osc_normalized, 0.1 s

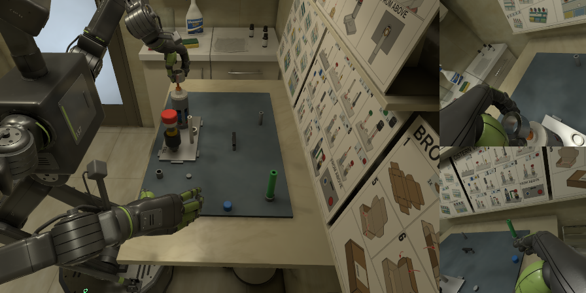R 400 -280 180, -1 82 -57, 100 1 -1, 96, tips 15 -12 123, 21 106 124, 4 106 125, -13 107 122, -28 104 102. L 362 175 222, 1 1 -100, -52 -85 -1, 34, tips 15 -20 124, 24 -69 126, 6 -69 125, -10 -42 56, -22 -42 51. Base. Camera 518 -675 674, -2 74 -67, 100 2 0

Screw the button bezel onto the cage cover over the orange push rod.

[0.000, 0.000, 0.000, 0.000, 0.000, 0.000, -1.00, 0.000, 0.000, 0.000, 0.000, 0.000, 0.000, 0.000, 0.000, 0.000, 0.000, 0.000, 0.000, 0.000, 0.000, 0.000, -0.003, -0.001, -0.038, 0.000, -0.002, 0.004, 0.61, 0.000, 0.000, 0.000, 0.000, 0.000, 0.000, 0.000, 0.000, 0.000, 0.000, 0.000, 0.000, 0.000, 0.000, 0.000, 0.000, 0.000, 0.000]
